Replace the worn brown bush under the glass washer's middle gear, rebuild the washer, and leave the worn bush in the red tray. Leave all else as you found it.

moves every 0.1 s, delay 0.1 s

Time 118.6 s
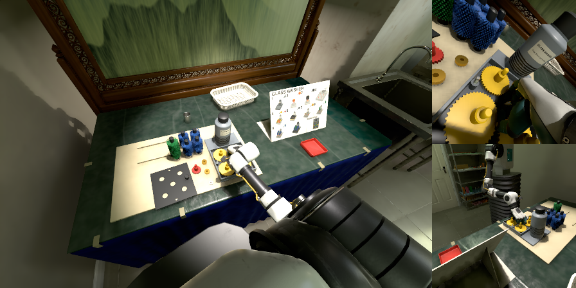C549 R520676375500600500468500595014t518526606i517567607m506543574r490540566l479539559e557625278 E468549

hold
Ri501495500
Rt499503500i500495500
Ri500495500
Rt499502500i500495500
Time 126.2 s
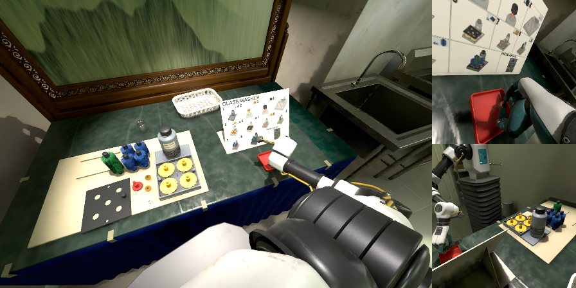C549 R574668376500600500544500590007t518531606i518561608m506545564r490543557l478542552e593599281 E468549

R500528499t500502498m500499500
R499519499
R499511499500500500500t500501499
R499504499
hold
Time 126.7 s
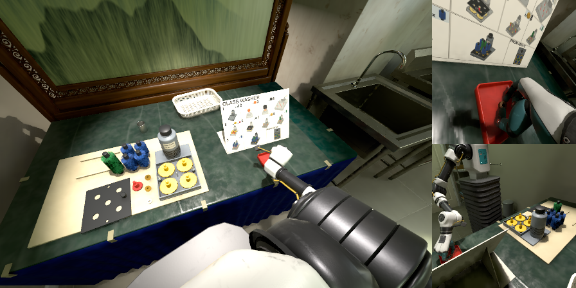C549 R574681376500600500544500590007t519531606i518561608m506544564r490543557l478542552e584609278 E468549

R499499500
hold
hold
hold
Ri500498499
Rt500501500i500499500
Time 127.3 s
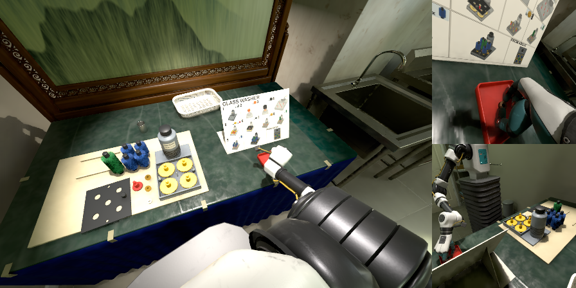C549 R574681376500600500544500590007t519531606i518561607m506544564r490543557l478542552e583610278 E468549

Rt500499500i500501500
Rt500496501i500503500
Rt500494501i500506500
R499496500t499495500i499507500m500499505r500500503l501498502
R499490500m500499507r500500504l500499503
